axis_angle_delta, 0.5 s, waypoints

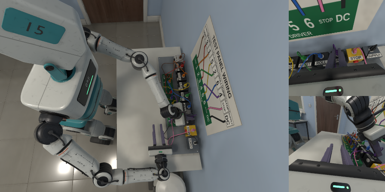R 502 -93 125, -22 96 -17, 98 22 0, 33. L 714 6 99, 69 16 -71, 22 -98 0, 11. Base. Camera 446 -267 1069, -5 35 -93, 99 16 1

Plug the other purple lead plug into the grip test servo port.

right position: 0.0 0.0 0.0; rotation: -0.50 -0.05 0.87 0.1
left position: 0.0 0.0 -0.4; rotation: 0.23 -0.81 0.54 0.1; gripper: 0.0
base: 0.0 0.0 0.0
